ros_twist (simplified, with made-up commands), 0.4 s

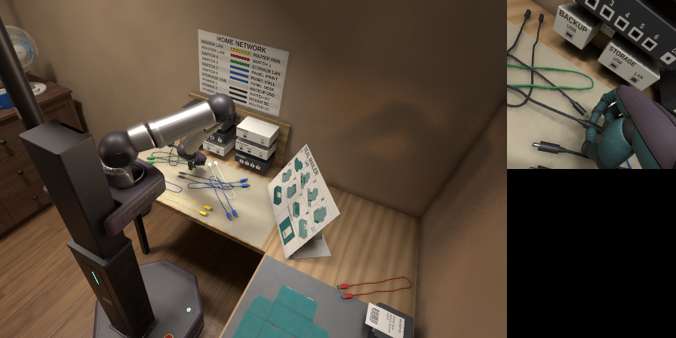R 497 55 29, -1 14 -99, 100 5 0, 0, tips 17 36 106, 19 55 108, 6 44 64, -10 41 57, -22 41 52. Base. Camera -411 -650 997, 71 29 -64, 45 -89 9

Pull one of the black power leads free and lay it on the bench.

twist: {linear: {x: -0.025, y: 0.104, z: 0.198}, angular: {x: 0.00, y: 0.00, z: 0.00}}
gripper: {position: 0.000}
thumb: {thumb_x: 0.000, thumb_y: 0.000, thumb_z: 0.000}
index: {index_x: 0.000, index_y: 0.000, index_z: 0.000}
middle: {middle_x: 0.000, middle_y: 0.000, middle_z: 0.000}
ring: {ring_x: 0.001, ring_y: 0.002, ring_z: -0.003}
little: {little_x: 0.000, little_y: 0.000, little_z: 0.000}
cmd_vel: {linear: {x: 0.000, y: 0.000}, angular: {z: 0.000}}
